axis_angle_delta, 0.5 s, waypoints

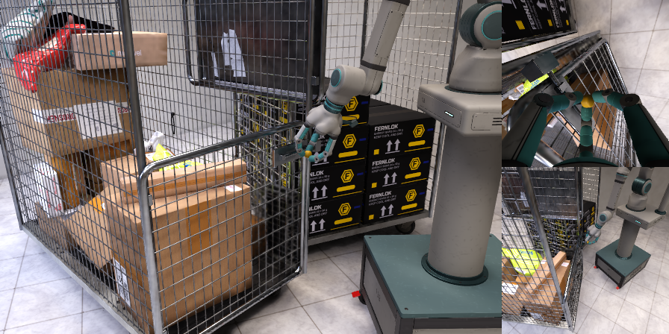R 491 -103 686, 34 -32 -89, 28 93 -23, 20, tips 0 -15 176, 18 15 178, -16 12 178. Camera 666 1256 1138, 1 -94 -35, -100 -1 -2

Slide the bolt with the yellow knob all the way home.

position: -2.5 2.0 6.2; rotation: -0.77 -0.14 -0.62 0.7; gripper: 5.4; thumb: 0.0 -2.1 0.2; index: 1.5 0.5 0.1; middle: -1.6 0.7 0.1
